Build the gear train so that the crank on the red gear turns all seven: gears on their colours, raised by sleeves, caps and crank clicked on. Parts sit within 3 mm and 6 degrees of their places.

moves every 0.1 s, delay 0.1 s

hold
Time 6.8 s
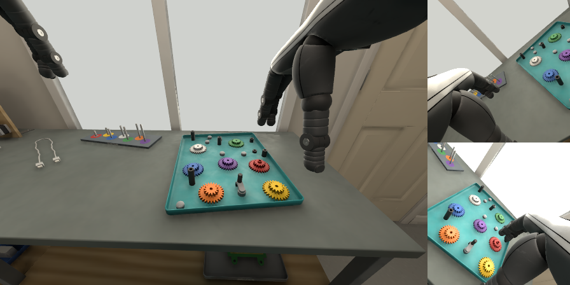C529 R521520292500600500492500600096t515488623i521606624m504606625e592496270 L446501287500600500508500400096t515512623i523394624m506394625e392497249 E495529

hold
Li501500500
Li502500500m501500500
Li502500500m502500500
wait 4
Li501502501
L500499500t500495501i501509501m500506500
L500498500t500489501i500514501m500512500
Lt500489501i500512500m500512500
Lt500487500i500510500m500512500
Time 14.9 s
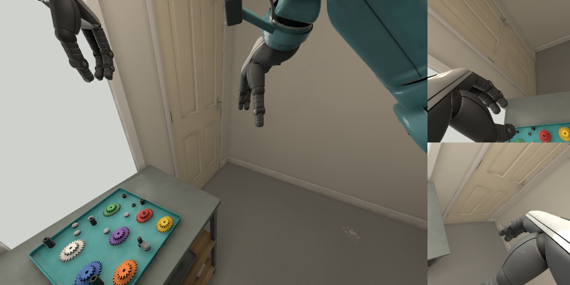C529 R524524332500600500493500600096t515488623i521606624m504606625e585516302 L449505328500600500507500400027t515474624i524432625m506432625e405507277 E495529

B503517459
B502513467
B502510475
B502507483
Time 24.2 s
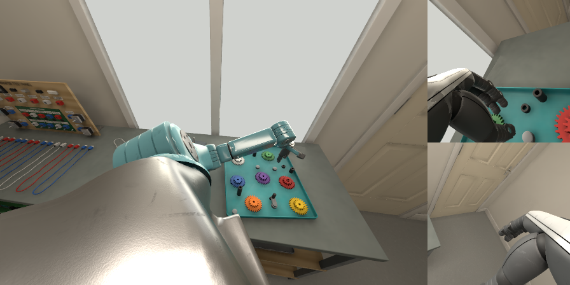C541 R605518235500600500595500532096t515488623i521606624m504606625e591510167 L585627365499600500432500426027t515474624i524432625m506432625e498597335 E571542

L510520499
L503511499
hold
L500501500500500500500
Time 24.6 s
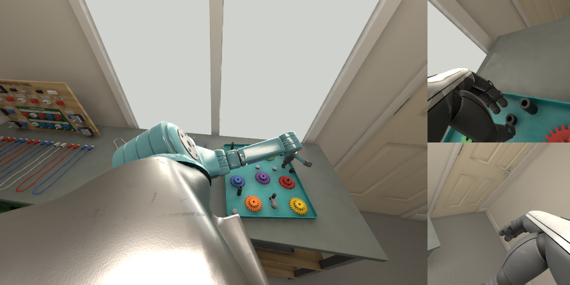C541 R605518235500600500595500532096t515488623i521606624m504606625e591510167 L591636365500600500436500423027t515474624i524432625m506432625e504598331 E571542

hold
hold
L500503500
L500506500500499500500
L500509500
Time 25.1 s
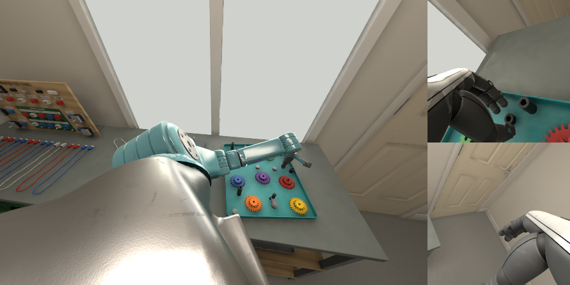C541 R605518235500600500595500532096t515488623i521606624m504606625e591510167 L591637365500600500437500422027t515474624i524432625m506432625e504599331 E571542

L500509499
L500506499
L500502500
hold
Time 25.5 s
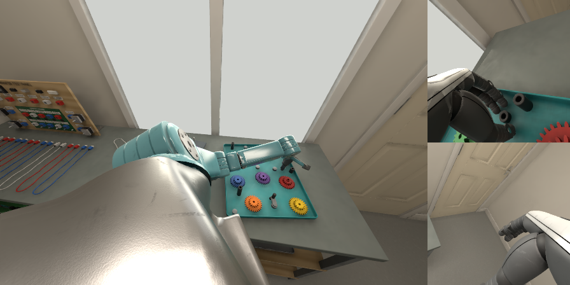C541 R605518235500600500595500532096t515488623i521606624m504606625e591510167 L591640364500600500437500422027t515474624i524432625m506432625e504599330 E571542

Lt500498500i500503500m500503500
Lt500492500i500509500m500508500
Lt500495500i500504500m500503500
Lt501494499i499502499m500502499
Lt500499500i500503500m500502500
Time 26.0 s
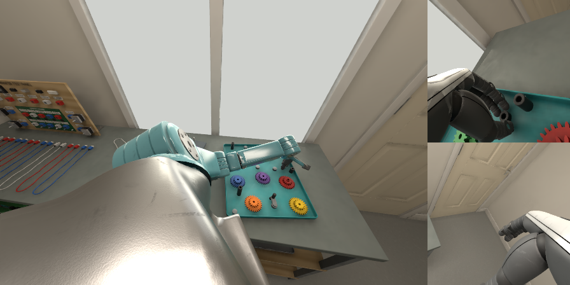C541 R605518235500600500595500532096t515488623i521606624m504606625e591510167 L591640365500600500437500422017t515469624i524438625m506437625e504599330 E571542

Lt500497500i500504500m500505500
hold
Lt500501500i500501500m501500500
Lt501494498i499503499m500502499
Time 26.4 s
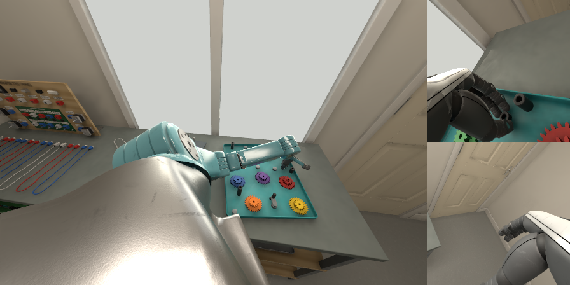C541 R605518235500600500595500532096t515488623i521606624m504606625e591510167 L591640365500600500437500422013t515468624i524441625m506440626e504599330 E571542

Lt501488496i499505498m500504497
Lt501485495i499507498m499507497
Lt501489497i499505499m500505498
Lt500492498i499504499
